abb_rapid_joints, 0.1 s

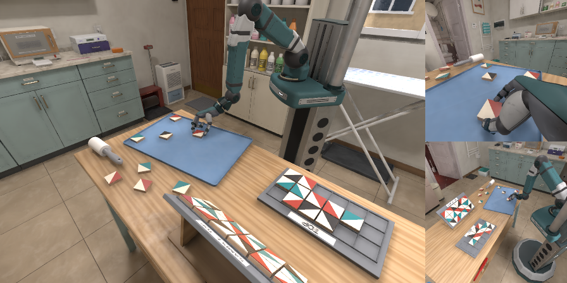R joints -13 48 129 -52 58, 561 151 21, 35 60 -72, 87 -50 -1, 26, tips 15 18 124, 15 75 125, 6 44 72. Torso joints 630. Base. Camera 615 986 554, -12 -81 -58, -99 15 -1
MoveAbsJ [-12.8,48.0,128.9,-51.7,58.5], vmax, fine, tool0;
g_MoveTo 26.3;
Set_thumb [15.5,17.8,124.1];
Set_index [14.9,74.6,124.8];
Set_middle [6.4,43.5,72.1];
Set_torso [630.0];
Set_base [0.0,0.0,0.0];

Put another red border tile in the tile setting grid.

MoveAbsJ [-12.9,47.3,128.7,-49.8,56.8], vmax, fine, tool0;
g_MoveTo 11.6;
Set_thumb [15.4,22.7,123.6];
Set_index [15.9,68.7,124.4];
Set_middle [6.3,43.5,69.0];
Set_base [-0.1,0.0,0.0];
